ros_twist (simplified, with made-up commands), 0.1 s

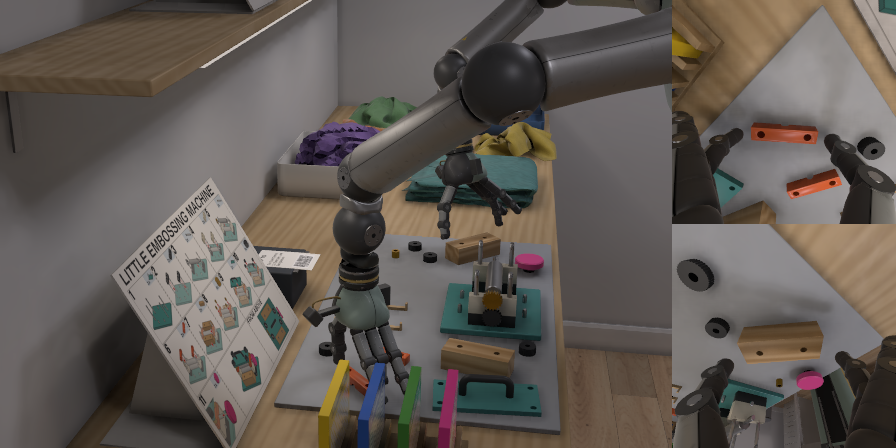R 444 -271 75, -23 25 -94, -74 -67 0, 118, tips 0 -69 145, 23 102 129, 0 67 147, -23 103 129. L 574 294 36, 0 0 -100, 69 -73 0, 94, tips 0 57 145, 23 -100 132, 0 -55 146, -23 -98 133. Base. Camera 337 1568 765, 19 -92 -35, -98 -21 -1

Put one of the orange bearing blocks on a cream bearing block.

right_twist: {linear: {x: 0.000, y: 0.000, z: 0.000}, angular: {x: 0.00, y: 0.00, z: 0.00}}
right_gripper: {position: 0.118}
right_thumb: {thumb_x: 0.000, thumb_y: 0.000, thumb_z: 0.000}
right_index: {index_x: 0.000, index_y: 0.000, index_z: 0.000}
right_middle: {middle_x: 0.000, middle_y: 0.000, middle_z: 0.000}
right_ring: {ring_x: 0.000, ring_y: 0.000, ring_z: 0.000}
left_twist: {linear: {x: 0.001, y: 0.000, z: -0.021}, angular: {x: 0.00, y: 0.00, z: 0.00}}
left_gripper: {position: 0.089}
left_thumb: {thumb_x: 0.000, thumb_y: -0.026, thumb_z: 0.000}
left_index: {index_x: 0.000, index_y: 0.000, index_z: 0.000}
left_middle: {middle_x: 0.000, middle_y: 0.032, middle_z: 0.000}
left_ring: {ring_x: 0.000, ring_y: -0.010, ring_z: -0.006}
cmd_vel: {linear: {x: 0.000, y: 0.000}, angular: {z: 0.00}}
